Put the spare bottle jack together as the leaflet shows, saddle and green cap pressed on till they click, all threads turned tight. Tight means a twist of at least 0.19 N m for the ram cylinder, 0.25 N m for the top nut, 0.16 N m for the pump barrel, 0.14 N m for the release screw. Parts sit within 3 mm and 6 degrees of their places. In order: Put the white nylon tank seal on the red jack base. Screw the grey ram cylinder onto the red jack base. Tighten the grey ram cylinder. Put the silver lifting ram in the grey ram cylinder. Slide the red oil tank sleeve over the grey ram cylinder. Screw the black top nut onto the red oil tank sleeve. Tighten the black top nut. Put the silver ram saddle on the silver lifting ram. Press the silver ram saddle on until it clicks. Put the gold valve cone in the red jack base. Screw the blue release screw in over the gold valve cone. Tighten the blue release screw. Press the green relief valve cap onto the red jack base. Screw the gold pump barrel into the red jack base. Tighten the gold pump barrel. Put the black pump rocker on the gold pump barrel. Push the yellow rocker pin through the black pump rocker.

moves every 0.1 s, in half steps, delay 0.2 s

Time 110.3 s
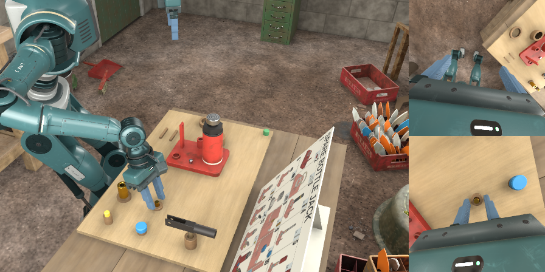C538 R468703432523596487445502417032e385626432 L474641567500600499517499401110e438588634

R500500500
hold
hold
hold
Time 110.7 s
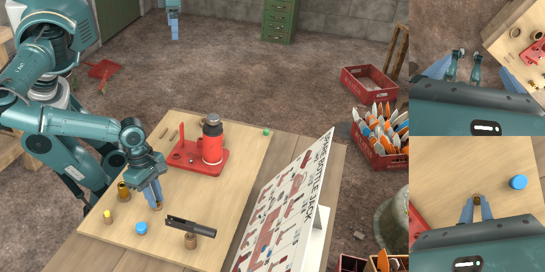C538 R467703432523596487445502417017e385626432 L474641567500600499517499401110e438588634

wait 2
R500494500
R500486500
R500478500e492504499
R503470503e490506503
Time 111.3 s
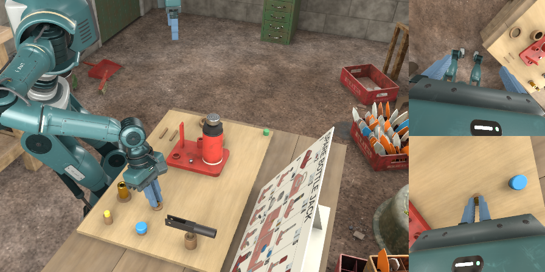C538 R468703432523596487445501417010e385626432 L474641567500600499517499401110e438588634

R510458519e500506500
R519450539
R532458568
R542470587
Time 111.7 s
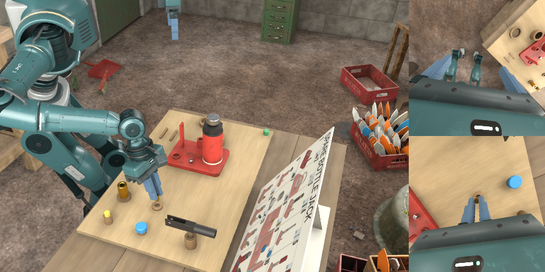C538 R468696434523596487445502417010e384627432 L474641567501600499517499401110e438588634

R545482594
R547488595
R547494597
R547496597
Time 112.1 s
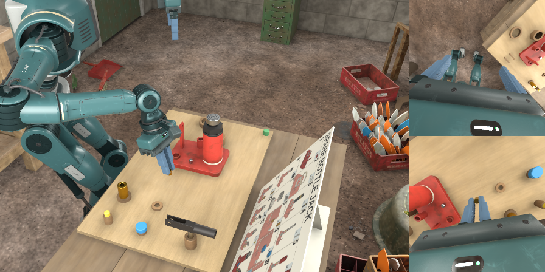C538 R477689451523597487445502417010e395626432 L474641567500600499517499401110e439588634

R547498597
R547500595
R545502594e593498537
R540504586e583498540
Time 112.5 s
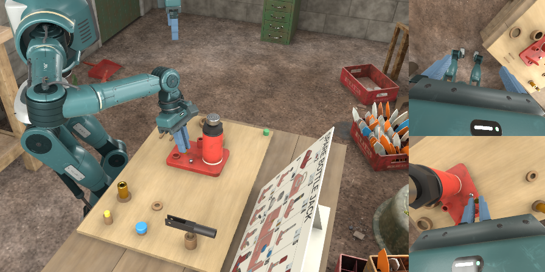C538 R487688472522597487445502417010e415627435 L474641567501600499517499401110e439588634

R530508561e557498530
R516512536
R509506516
R502504505
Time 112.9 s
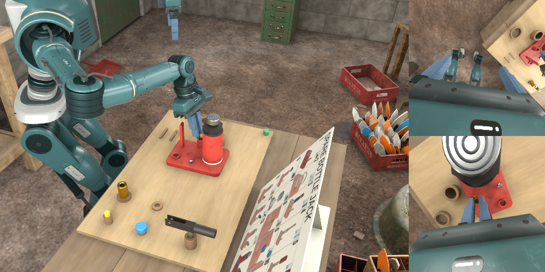C538 R495690490521597488445502417010e432627443 L474641567500600499517499401110e439588634

hold
hold
hold
R500504500
R499510502
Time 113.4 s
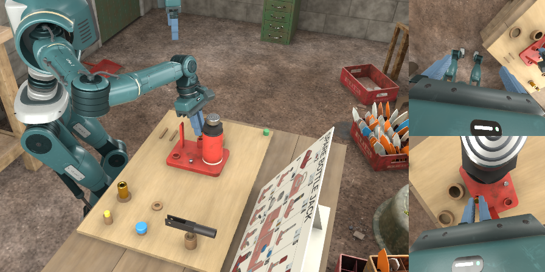C538 R496691492522597488445502417010e434627444 L474641567500600499517499401110e438588634

R499518502
R500522500
R501518498
R500514500
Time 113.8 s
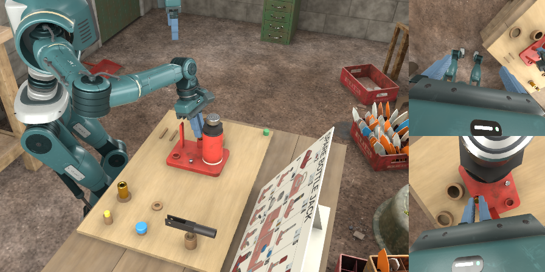C538 R496693492522597488445502417010e434627445 L474641567500600499517499401110e438588634

hold
hold
hold
R500502500500500500514
hold
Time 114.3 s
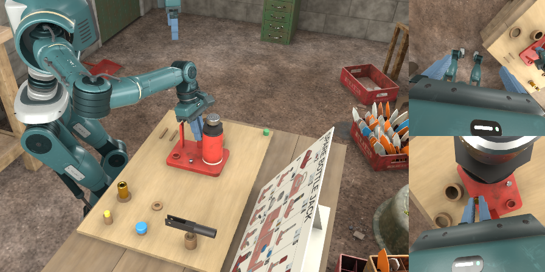C538 R496695492522597488445502417010e435628445 L474641567501600499517499401110e438588634

hold
hold
hold
hold
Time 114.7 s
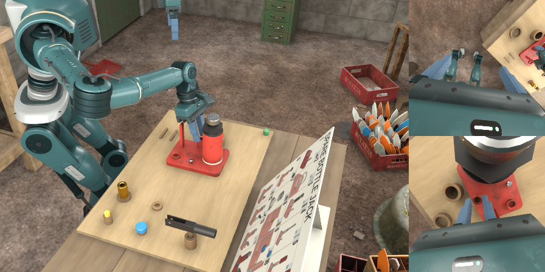C538 R496696492522597488445502417024e435628445 L474641567500600499517499401110e438588634

R500488500
R498474499
R498452495
R495432485501500498523
R484424464
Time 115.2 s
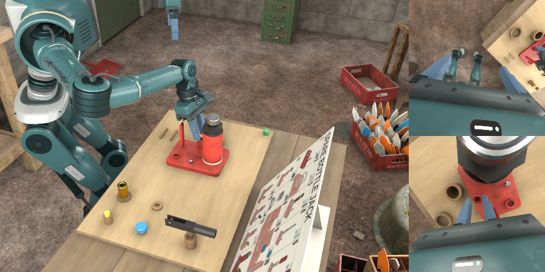C538 R496693492522597488445502417024e434628445 L474641567500600499517499401110e438588634

R473426442498502499500
R465448423498502499500
R460470410
R456490402498500499500
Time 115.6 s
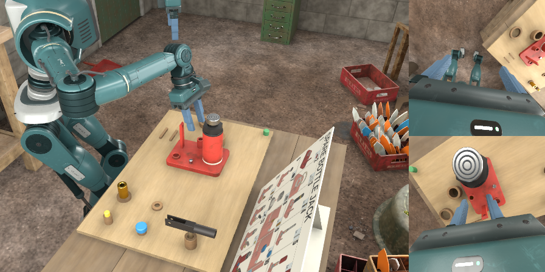C538 R493678485523596488445503417047e426625440 L474641567500600499517499401110e439588634

R457502400
R456514402498502499500
R454520401
R455524404499502497500e414512495
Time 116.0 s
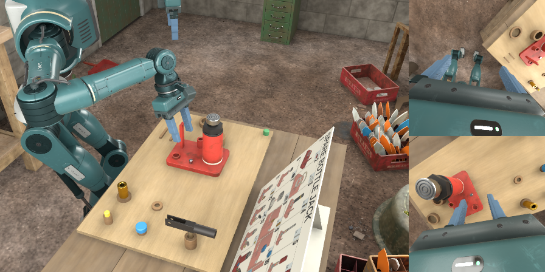C538 R484674464524596486444502417047e407626433 L474641567500600499517499401110e438588634

R457526404e421514500 Le500504500
R457528404e430508503
R458530407498500499500e438504506
R457536406496502499500e441504508
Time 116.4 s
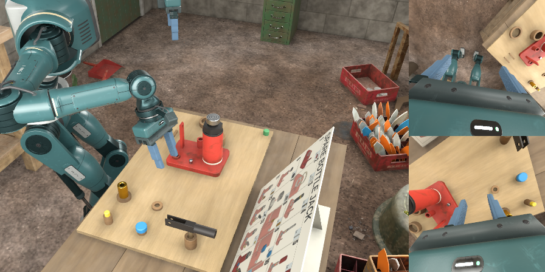C538 R474678443526595485443502418047e388628431 L474641567500600499517499401110e438588634

R460538410e454506508
R462544415e463506507
R468548428499500497500
R478544451
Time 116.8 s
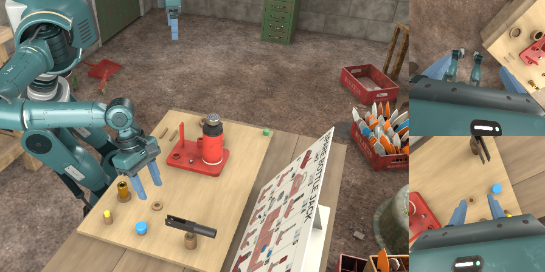C538 R465686422527595483443501418047e376629433 L474641567500600499517499401110e439588634

R488532476
R497516492
hold
R500500500
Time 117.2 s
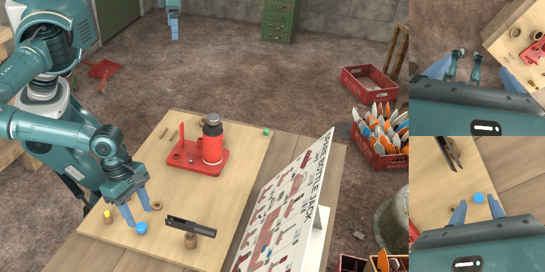C538 R460695411528594482443502418047e372629434 L474641567500600499517499401110e439588634

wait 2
R500506500
R500514500
R500520500
R500522500500502500500
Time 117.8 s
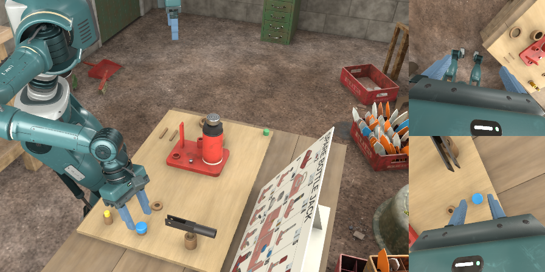C538 R460696411528594482443501418047e372629434 L474641567500600499517499401110e439588634

R500524500
R500522500e504506500
R500516500e504508500
R500510500
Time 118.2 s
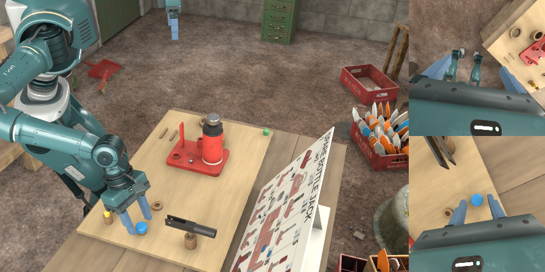C538 R460700411527594482442501419047e374629433 L474641567500600499517499401110e439588634

hold
hold
R502500501500500500460
R502500501500500500460
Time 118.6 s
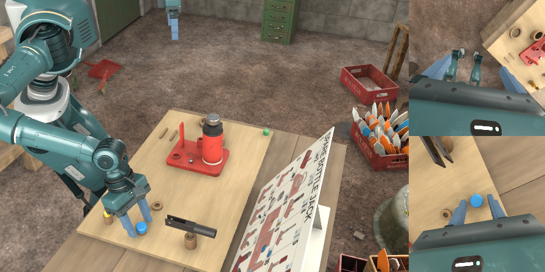C538 R459703411527594482442501419047e374630433 L474641567500600499517499401110e439588634

R500500500500500500460
R500500500500500500463
hold
R500500500
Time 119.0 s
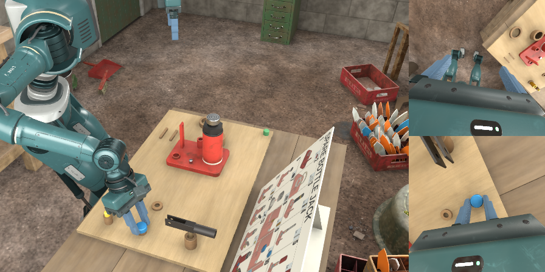C538 R460703411527594482442501419027e374630433 L474641567500600499517499401110e439588634

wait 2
R500494500
R500486500
R500478500
R501472503500498500500
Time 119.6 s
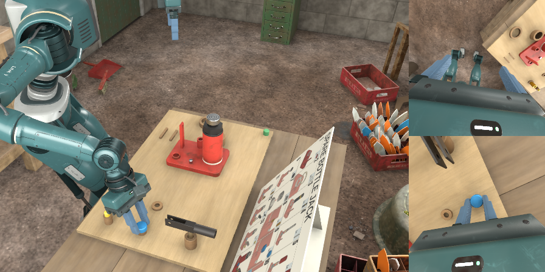C538 R460702411528594482442501419026e374630433 L474641567500600499517499401110e439588634

R508458518500492500500
R515446538500488500500
R528444562500482500500e507502498
R538450581500480500500e521502495
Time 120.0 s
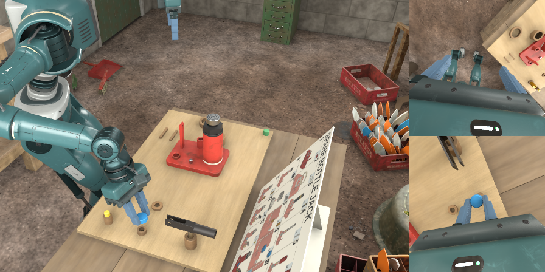C538 R460696412528594483444502417026e373629434 L474641567500600499517499401110e439588634

R541456588500478500500e534502494
R542460591500478500500
R544464592500478500500
R543468594500478500500
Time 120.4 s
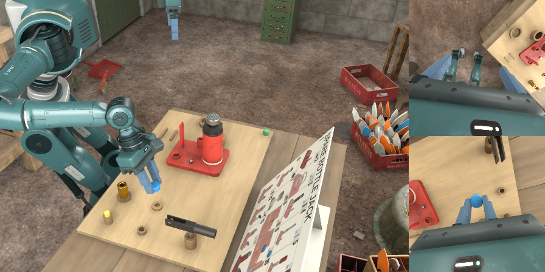C538 R469684431531594487459501409026e377629433 L474641567500600499517499401110e439588634

R543468596502478501500
R543470596502478501500
R543472596500480500500
R545472596500480500500
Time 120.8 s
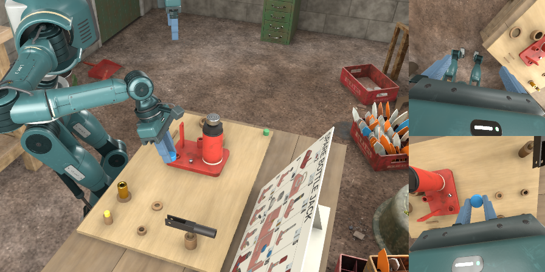C538 R478677452532595493474502403026e388628431 L474641567500600499517499401110e439588634

R543474596500478500500
R543476596500478500500
R545480596500478500500
R543490594503478499500
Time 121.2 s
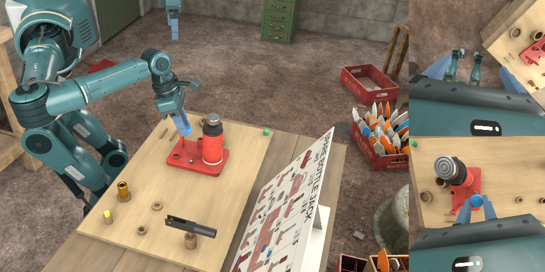C538 R487671473532595498490501401026e405626433 L474641567501600499517499401110e439588634

R532524572503484499500e557494524
R520560548500488500500e538500519
R511582521e518508509
R504588506
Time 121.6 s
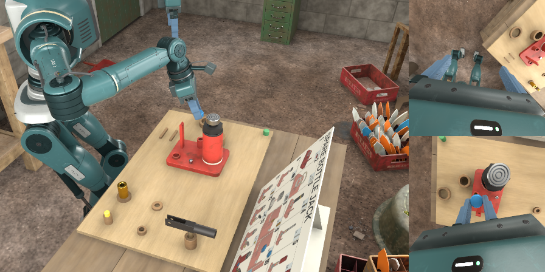C538 R495671489532595503502502400026e422624438 L474641567500600499517499401110e439588634

R498568499
R498544499
R500520500
hold
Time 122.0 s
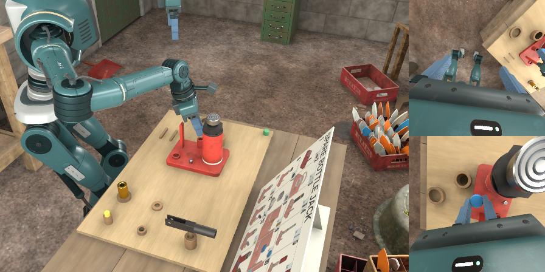C538 R496689492532595504505502400026e425627439 L474641567500600499517499401110e439588634

hold
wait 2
R501504498
R501508498501500498500
R498514499
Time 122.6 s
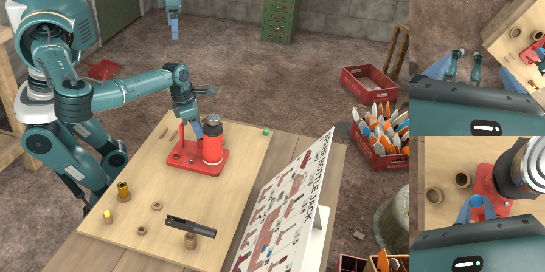C538 R496691492532595504505502400026e425627439 L474641567500600499517499401110e439588634

R498516499
R500514500
R500508500
hold
